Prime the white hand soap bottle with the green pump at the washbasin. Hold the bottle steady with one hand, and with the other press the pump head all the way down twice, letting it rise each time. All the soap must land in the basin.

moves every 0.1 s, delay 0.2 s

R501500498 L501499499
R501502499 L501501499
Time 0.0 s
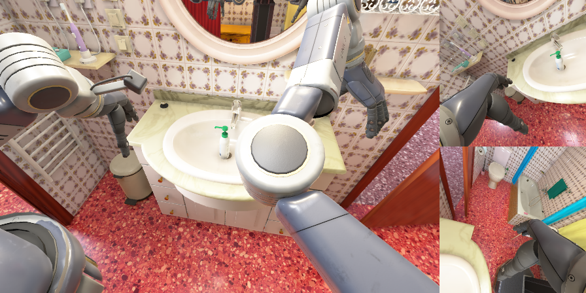C545 R579573347498599510587507451096t515488623i521606624m504606625r487607622l472604602e522547289 L453578339505600506515505401096t515512623i521394624m504394625r487393622l472396602e388559282

R501508499e501508501 L501508498e500509500
R501515499e501516501 L500515498e500517500
R500522498e499521500 L500521499e500521499
R500522498e500521500 L500522499e500521499
R501520498e501521500 L501521499e500521500
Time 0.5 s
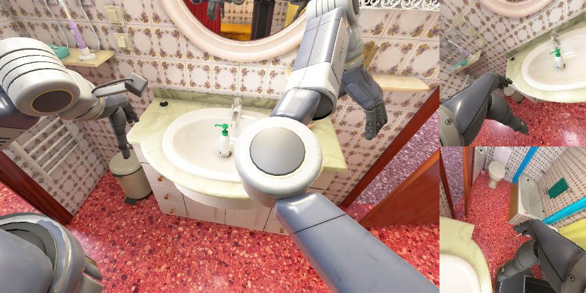C545 R579574347498599510587507451096t515488623i521606624m504606625r487607622l472604602e522547290 L452579339505600506515505401096t515512623i521394624m504394625r487393622l472396602e388560282

R501519498e502521501 L501519499e500521501
R501521499e501522501 L501520498e500522501
R501518499e501518501 L501517498e500519501
R501515499e501515500 L501515499e500516501
R500515498e501516500 L501515499e500516501
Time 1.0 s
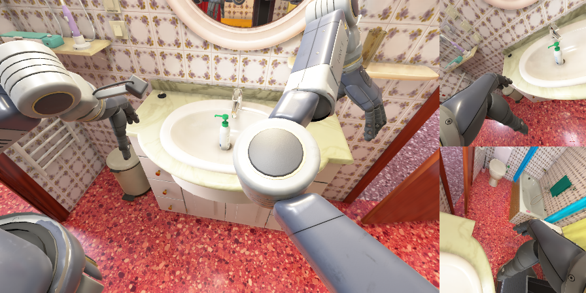C545 R579575347498599510587507451096t515488623i521606624m504606625r487607622l472604602e522548289 L453580339505600506515505401096t515512623i521394624m504394625r487393622l472396602e387560281

R500515498e502517500 L501515499e500517501
R500511499e503514501 L500510499e501513501
hold
hold
hold
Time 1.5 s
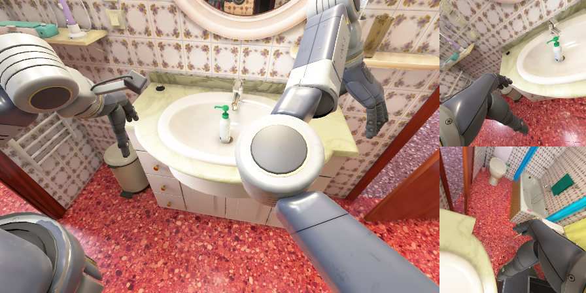C545 R579573347498600510587507451096t515488623i521606624m504606625r487607622l472604602e522547289 L452578340505600506515505401096t515512623i521394624m504394625r487393622l472396602e388559282

hold
hold
Lt501500500i500499500
Lt524485503i501491496m500495499r500499500
Lt552455494i503480490m500483497r499490497l498497498
Lt558426475i505465476m500470490r497479491l496495496
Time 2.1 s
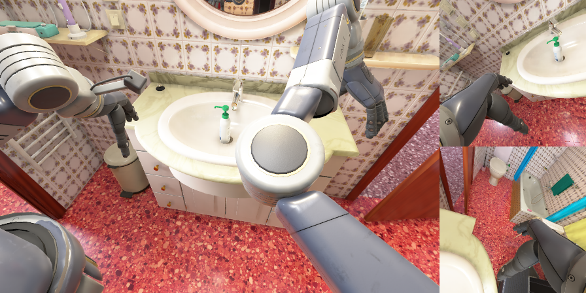C545 R579573347498599510587507451096t515488623i521606624m504606625r487607622l472604602e522547289 L452578340505600506515505401096t516512623i521394624m504394625r487393622l472396602e388560282

Lt529411456i505468475m500463481r496475486l492488490
Lt494426458i503482483m500476486r496475481l490483484
Lt480456474m500487490r498484486l492484484
Lt484483491i500499499m500493493r499494496l496495495
Lt493500502i495513512m500508506r500504504l498498498
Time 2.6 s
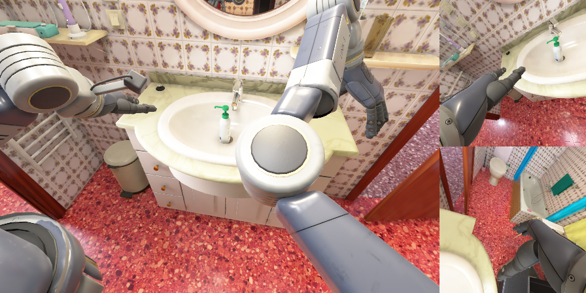C545 R579573347498599510587507451096t515488623i521606624m504606625r487607622l472604602e522547289 L452578340505600506515505401037t571408580i526359600m504353608r483362604l463384593e388560282

Lt494515510i490545526m500551520r501530517l500512509
Lt487529512i491576525m501594501r504578510l507550514
Lt475541506i496575512m502591461r507592471l515576490
Lt469541495i500546500r506567451l515565461
Lt478528493r503524458l514529458
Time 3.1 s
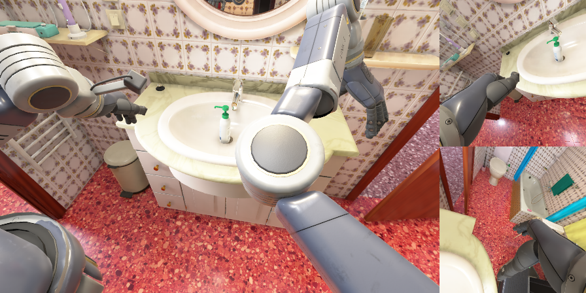C545 R579573347498599510587507451096t515488623i521606624m504606625r487607622l472604602e522547289 L452578339505600506515505401000t550419588i516417629m504425619r485416619l465414607e388560282

Lt487516494i500503499r501503483l505504477
Li500503499m500500495r500500494l501500493
R500500499501499500500 L502500500i500504499r500499496l500499496
R497503501502497501500 L504500503502502500500t499501499i500502499
R493506504504495501500 L507501508503505499500t499501499i500501500
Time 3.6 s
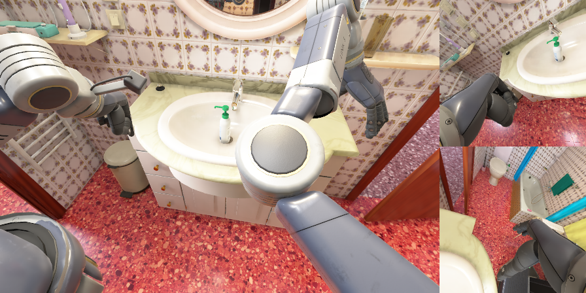C545 R579573347498599510587507451096t515488623i521606624m504606625r487607622l472604602e522547289 L453578340505600506515505401000t522455581i517450625m506456576r490460569l478462561e388560282

R488511509507491501500 L512502514504508497500i500501500r500500499
R483514513509488501500 L515503520506511496500t499500500
R480515515510486501500 L517502523508512496500
R480516516510485501500e480508485 L519502524508513496500
R480517516511485502500 L519502525508513496500e505520508
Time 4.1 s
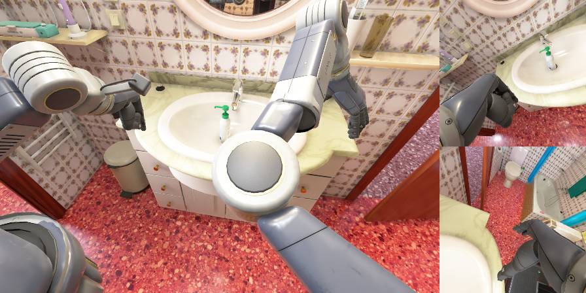C545 R572578353493598521593513467096t515488623i521606624m504606625r487607622l472604602e516550286 L458579348510599512501512401000t521456580i517453624m506456574r490460566l478461559e389565284

R479517517511486502500 L519502526509513496500e507518508
R479517517511486501500 L519501526509513496500
R480517517511485501500 L520501526509512496500
R480517518511485502500 L520502526509512496500
R480517518511486502500 L520502525509512496500
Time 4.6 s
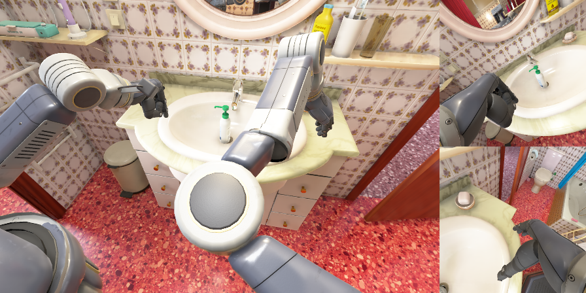C545 R560588363483591537598520498096t515488623i521606624m504606625r487607622l472604602e506555278 L469580363522595523478528407000t521456580i517453624m506456574r490460566l478461559e392576290

R479517518511486502500e493508492 L520502525509511496500e511516510
R479517518511485501500e494506494 L520502524509511496500e511514510
R479516518511485501500 L519503524509511496500e512515510
R480517518511485502500 L519504524510510496500e514516511
R480518518511485502500 L520505523510510496500e515515511
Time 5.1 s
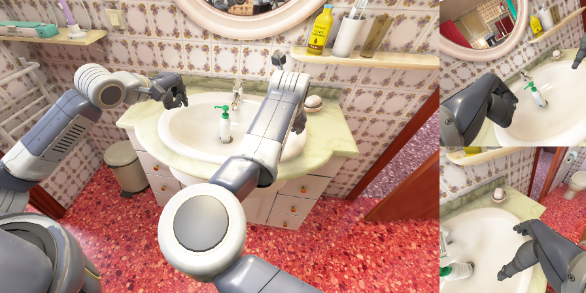C545 R547597375468582547593519530096t515488623i521606624m504606625r487607622l472604602e501560274 L481582378535588531461544419000t521456580i517453624m506456574r490460566l478461559e399585296

R480517518511485501500 L520506521509510496500
R480517518511485501500 L519506520509509497500
R480518518511485501500 L519507520510508497500
R481518518511486501500 L519508519510507496500
R481516517511486501500 L518509517509506496500
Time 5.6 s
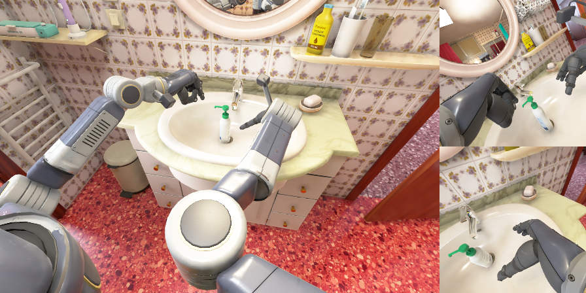C545 R535607386451571551580512559096t515488623i521606624m504606625r487607622l472604602e502565274 L492585391547579538451560437000t521456580i517453624m506456574r490460566l478461559e407592302

R483514514509487501500 L516508514509505497500
R486512511508489501500 L514507511507504498500
R490509507506492501500 L510505507505503498500
R494505504503496501500 L506503503
R498501501502498500500 L502501500502501500500e502501501
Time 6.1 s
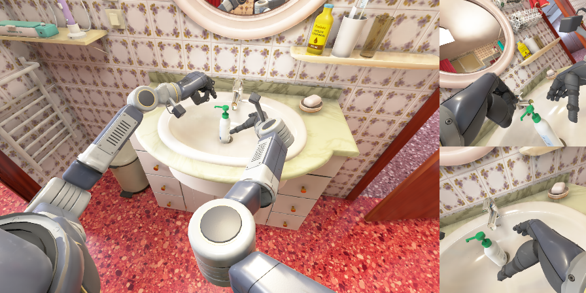C545 R526615394439562550564501577096t515488623i521606624m504606625r487607622l472604602e507576277 L501589400556570544449571452000t521456580i517453624m506456574r490460566l478461559e417601306

R500499499501499500500 L501499499501500500500
hold
hold
hold
hold
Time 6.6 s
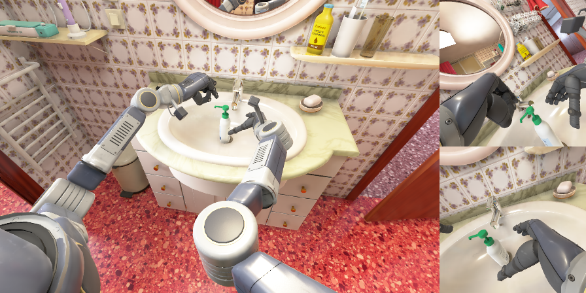C545 R525616395437560549562500579096t515488623i521606624m504606625r487607622l472604602e508579278 L502590401557569545449573453000t521456580i517453624m506456574r490460566l478461559e419602307

L501498497
R500498498
L501498498
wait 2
R500500500t500501500i500499500m500499500r500499500 L501499499
R495503504t500509501i500491501m500491500r500491500l500493504 L505501502
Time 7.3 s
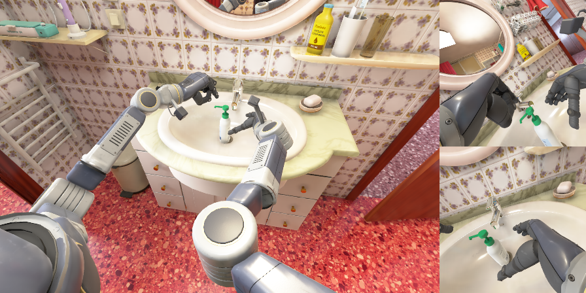C545 R524615395437560549562500579096t515488623i521606624m504606625r487607622l472604602e508579278 L502590400557569545449573453000t521456580i517453624m506456574r490460566l478461559e419602307

R490507508t500511501i500487501m500488500r500488500l500491505 L509504505
R486512512t500508501i500493501m500488500r500488500l501491504 L512506507
R484514514t500506500i500495500m500495500r500495500l501496502 L514508508
R483515515t500502500i500499500m500501500r500496500l500497501 L513511508
R483515514t500507501i500496500m500501500r500498500e513498510 L511513507
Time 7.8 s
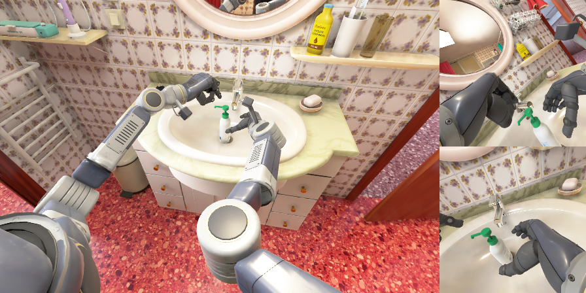C545 R520619399437560549561500579081t515498624i521594626m504595625r488595622l472596607e510580280 L505591403557569545449572453000t521456580i517453624m506456574r490460566l478461559e421602309

R486513510t500502500i500498500m500497500l500499500 L507511504
R489508507t500507500i500497500m500497500 L504509501
R495504503t500513500i500494501m500496500 L502505499
Rt500498500i500501500m500499500
Ri500502500l500500501
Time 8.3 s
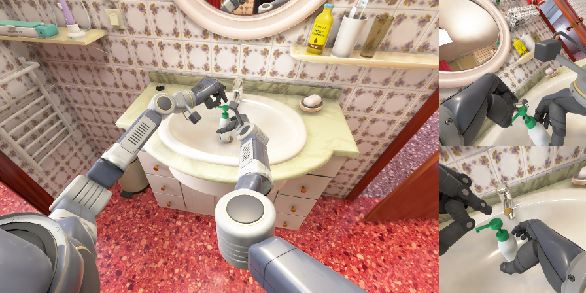C545 R512626406437560549562500579072t515504625i521591626m504592625r488592622l472593607e516580284 L510598406557569545449573453000t521456580i517453624m506456574r490460566l478461559e427604310

Ri500503499
hold
hold
R501500498
hold
R502499498
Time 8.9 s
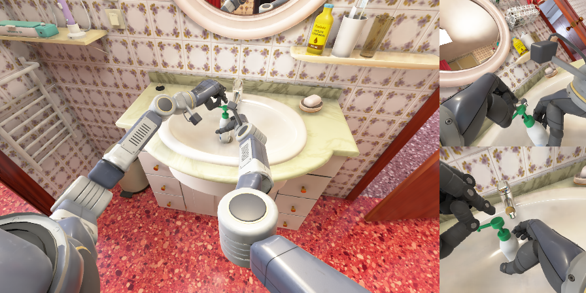C545 R511627406437560549562500579073t515503625i521591625m504591625r488591622l472593608e516580284 L510599406557569545449573453000t521456580i517453624m506456574r490460566l478461559e427605310

hold
R501499498
hold
Rt500507500i500491500m500492500r500492500l500488501
Rt500511500i500487500m500488500r500488500l500484501
Ri500487500m500488500r500488500l500486501
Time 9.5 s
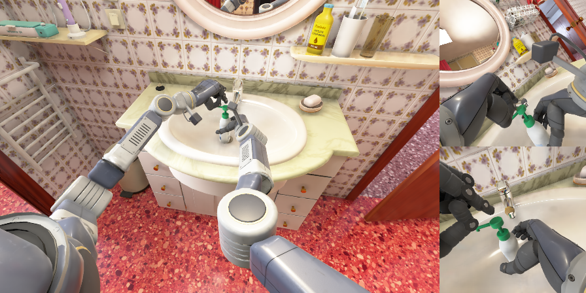C545 R512627406437560549562500579073t515503625i521590625m504591625r488591622l472593608e516580284 L510598406557569545449573453000t521456580i517453624m506456574r490460566l478461559e427605310

Rt500510500i500488500m500488500r500488500l500488500
Rt500509500i500501500m500488500r500488500l500494500
Rt500501500i500499500m500492500r500492500l500498500
Rt500506499i500497499m500501499r500498500
Rt501515498i500491499m500499498
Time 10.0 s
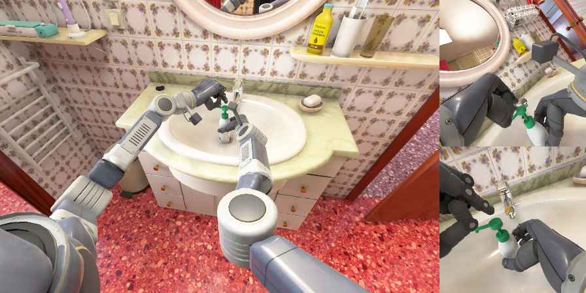C545 R512627406437560549562500579047t515514625i521577625m504575626r488571622l472572609e516580284 L510599406557569545449573453000t521456580i517453624m506456574r490460566l478461559e427605310

Rt501521496i500490498m500498498
Rt501519497m500496499
Rt501520496i499486498m500492498r500497500l500497500
Rm500491498
hold
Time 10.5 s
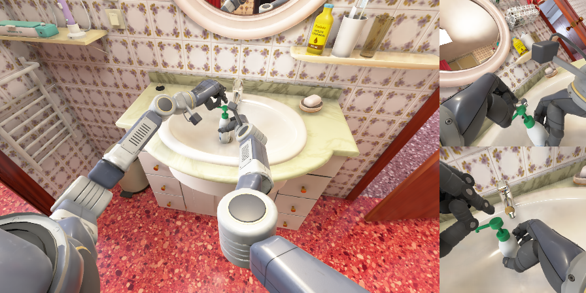C545 R511627406437560549562500579045t515516624i521576625m504576625r488571622l472573609e516580284 L510599406557569545449573453000t521456580i517453624m506456574r490460566l478461559e427605310

hold
L500505498
L500512498
L500515498
L501516499e504507496
L501516499
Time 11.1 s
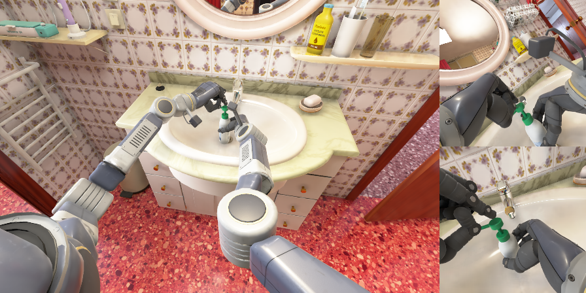C545 R512627406437560549562500579044t515515624i521575625m504575625r488569622l472570609e516580284 L510601406557569545449573453000t521456580i517453624m506456574r490460566l478461559e428606309

L501517499
L501516500
L502515500i501504499
hold
hold
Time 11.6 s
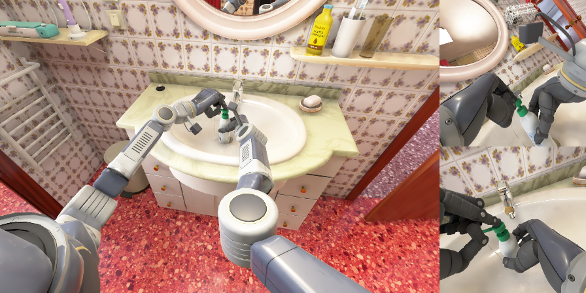C545 R512627407437560549562500579044t515516624i521576626m504575625r488569622l472570609e516580285 L509606406558568546450574454000t521456580i516448626m506456574r490460566l478461559e429610308

hold
L503512501i501508497
Li501509497
L502509501i501511497
L502503501i502513496
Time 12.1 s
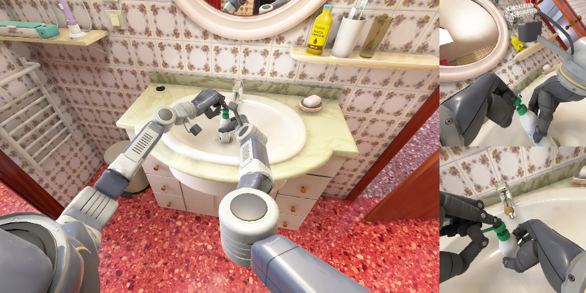C545 R512627407437560549562500579044t515516624i521576626m504576626r488569622l472570609e517580285 L509607406558567546451574454000t521456580i517444627m506456574r490460566l478461559e430610307

L502496500i502513496
L502490500i502512496
L502487500i501511496
L502486499i502511496e495488507
L501488499i502509496
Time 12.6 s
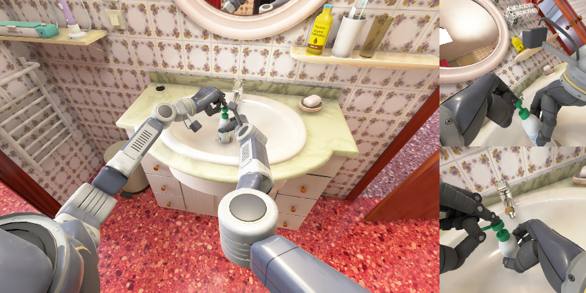C545 R511627406437560549562500579044t515516624i521575626m504575625r488568622l472570609e516580285 L510603406557568545450573454000t521456580i517451625m506456574r490460566l478461559e428608309

L501493499i500499500
L502501499i499497501
L502507499i498493503
L501511499i499494502
L500513499
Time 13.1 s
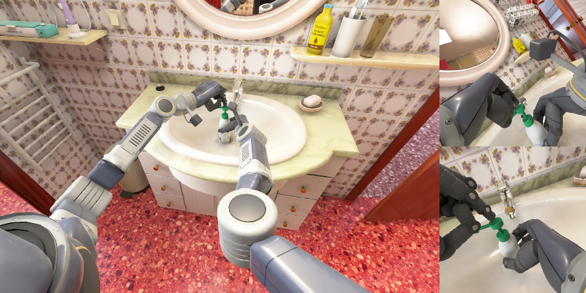C545 R511627406437560549562500579044t515515624i521575626m504575625r488568622l472570609e516580284 L510600406557569545449572453000t521456580i519458622m506456574r490460566l478461559e427605310

L500515498
L501517499i499498501
L502517500i499498501
L502516500
L502515500i500504499
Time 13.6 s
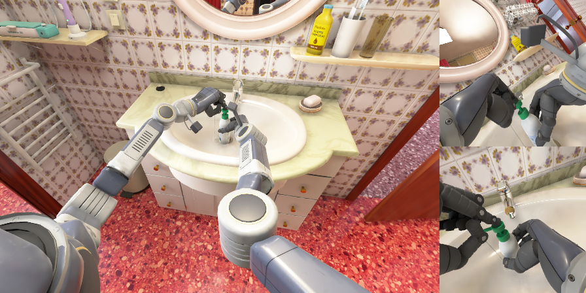C545 R512627406437560549562500579044t514516624i521575626m504575625r488568622l472570609e516580285 L510606407558568546450573454000t521456580i517451625m506456574r490460566l478461559e429609308

Li500504499
Li501507498
R499500498500500500500 Li501509498
Li502511497
Rt500517497i500484497 Li502513496
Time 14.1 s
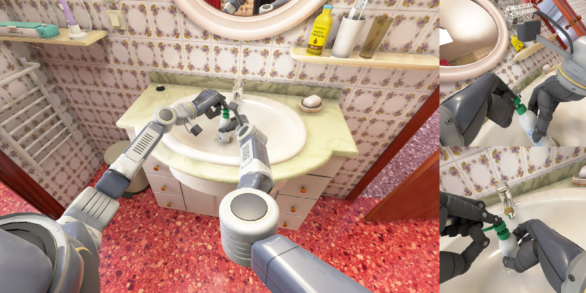C545 R512627407437560549562500579044t516517624i521577626m504576626r488568622l472570609e517580286 L510607407558567546450574454000t521456580i516442627m506456574r490460566l478461559e430611307

L502511501
L502508501i502512496
Rt501518497m501491498r500497499 L502504501i502513496
L502497501i502511496e495491506
L502490500i502510496
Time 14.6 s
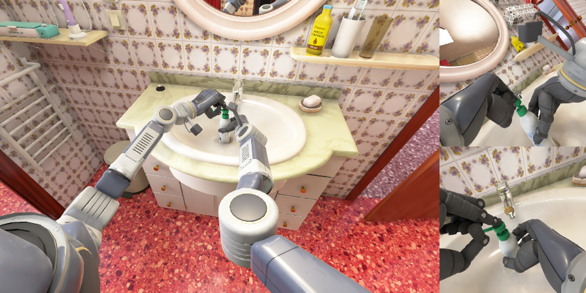C545 R512627407437560549562500579044t515517624i521576626m504576626r488569622l472570609e516580285 L510606407558567546451574454000t521456580i517449625m506456574r490460566l478461559e430610308

L502486500i502509496
L501484499i501509496
L501486498i500504498
Rt502521496i499487497m500494498r501500500 Li499495503
Li499493503
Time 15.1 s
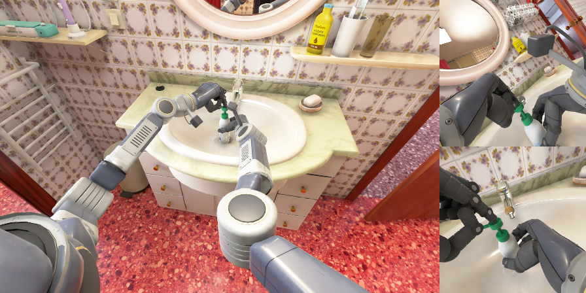C545 R512627406437560549562500579044t515515624i521575626m504574625r487567621l472570609e516580284 L510600406557569545449572453000t521456580i519461621m506456574r490460566l478461559e427605310

Li499493503
hold
Li499498501
hold
hold
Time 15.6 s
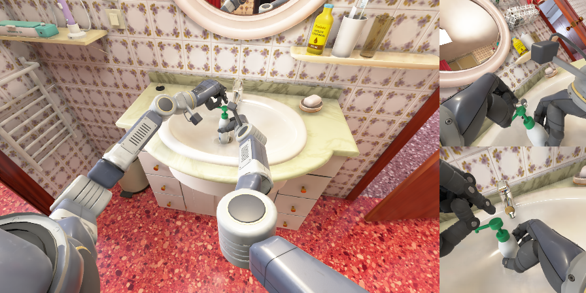C545 R511627406437560549562500579044t515515624i521575625m504574625r488567621l472570609e516580284 L510599406557569545449572453000t521456580i518453624m506456574r490460566l478461559e427604310

hold
hold
hold
hold
hold
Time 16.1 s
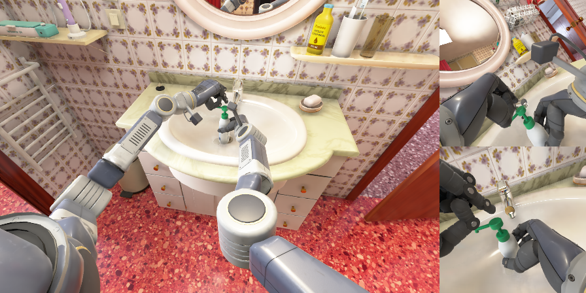C545 R511627406437560549562500579044t515515624i521575625m504574625r488567621l472570609e516580284 L510599406557569545449573453000t521456580i517453624m506456574r490460566l478461559e427604310

hold
hold
hold
hold
Rt502518497i500489498r499500500 L499492498
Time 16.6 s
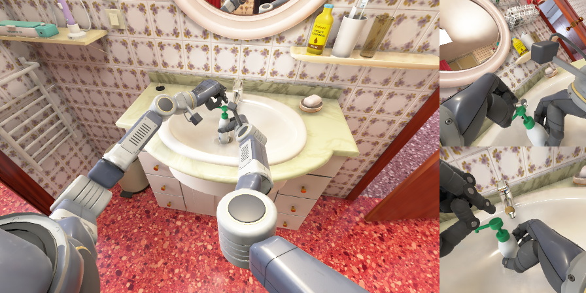C545 R511627406437560549562500579044t515515624i521575625m504574625r488567621l472570609e516580284 L510599406557569545449573453000t521456580i517453624m506456574r490460566l478461559e427604310

Rt501508499i500495499m500498499 L497485496
Rt500499500i500501500m500501500r500501500l500501500 L494480493
Rt500498500i500502500m500502500r501502500l500502500 L490478490e486490499
Rt500497500i500503500m500503500r501504500l500504500 L486479487e483491495
R502498498t500497500i500504500m500504500r500505500l500505500 L483481485
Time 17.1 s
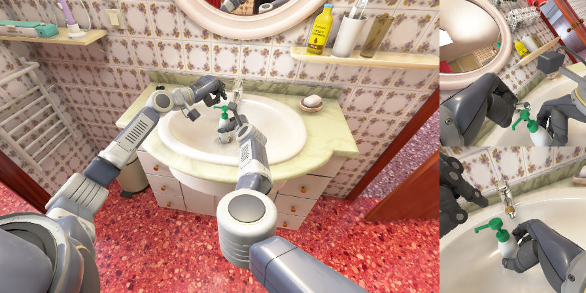C545 R511627406437560549562500579046t515514624i521575625m504575625r488567621l472570609e516580284 L509593405557569545449573453000t521456580i517453624m506456574r490460566l478461559e424602310

R508492493t500492500i500510500m500511500r500513501l500516500 L482484484
R516484486t500485500i500517500m500518500r500522501l500519498 L483486484
R522477481t500482500i500520500m500523500r500522501l500521495 L486489486
R526474478t500486499r500518499l501513495 L491492490
R528473478r499513499l500508497 L496496495
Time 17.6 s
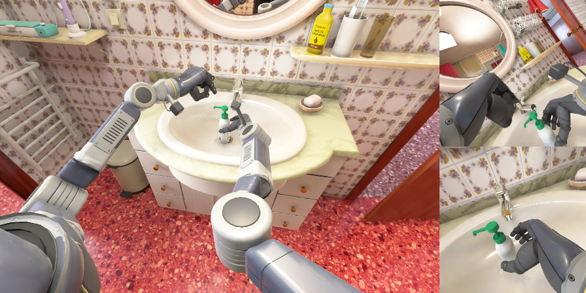C545 R515624403437560549562500579067t515504625i521587626m504587625r488582623l472587609e513580282 L499584398557569545449573453000t521456580i517453624m506456574r490460566l478461559e416599306

R528474479i500503500l500505498e492490495 L499499498
R523478482
R516484486
R509491492
hold
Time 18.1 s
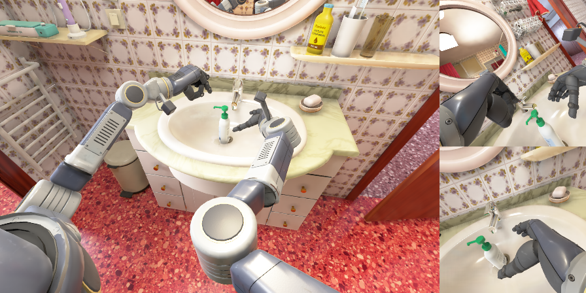C545 R529610392437560550562500578096t515491624i522603625m504603625r487603622l472601604e507576278 L496582396557569545449573453000t521456580i517453624m506456574r490460566l478461559e414599304

R501499499
hold
hold
hold
hold
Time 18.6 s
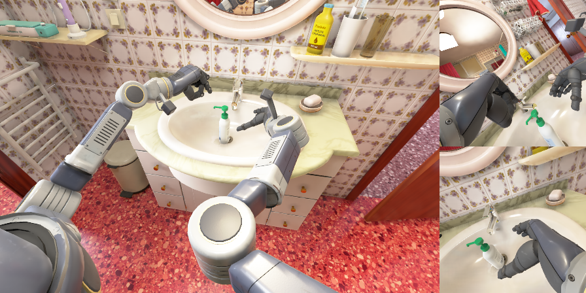C545 R531608390437560549562500579096t515491624i522603625m504603625r487603622l472601604e507575278 L496582396557569545449573453000t521456580i517453624m506456574r490460566l478461559e414599304

hold
hold
hold
hold
hold
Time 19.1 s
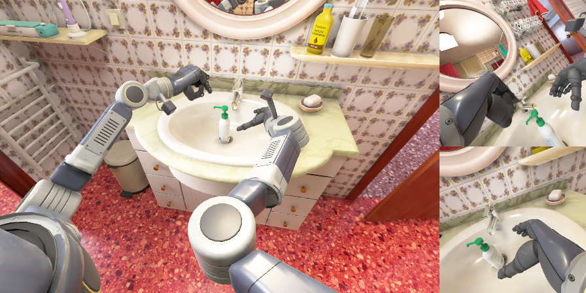C545 R531608390437560549562500579096t515491624i522603625m504603625r487603622l472601604e507575278 L496582396557569545449573453000t521456580i517453624m506456574r490460566l478461559e414599304

hold
hold
hold
hold
hold
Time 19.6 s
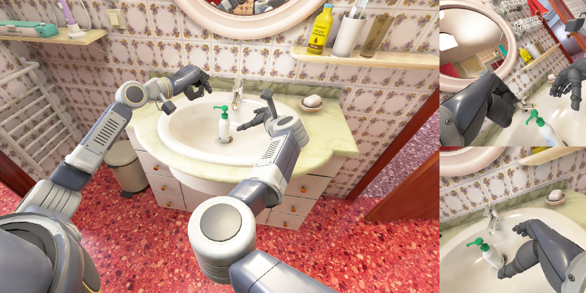C545 R531608390437560549562500579096t515491624i522603625m504603625r487603622l472601604e507575278 L496582396557569545449573453000t521456580i517453624m506456574r490460566l478461559e414599304

hold
hold
hold
hold
hold
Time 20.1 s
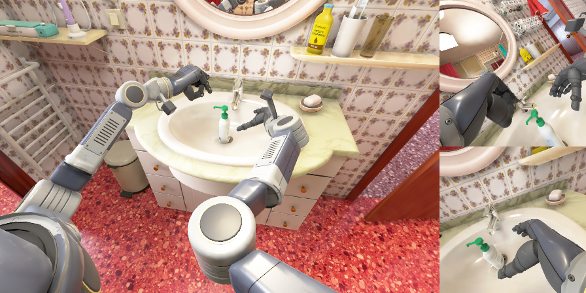C545 R531608390437560549562500579096t515491624i522603625m504603625r487603622l472601604e507575278 L496582396557569545449573453000t521456580i517453624m506456574r490460566l478461559e414599304

done
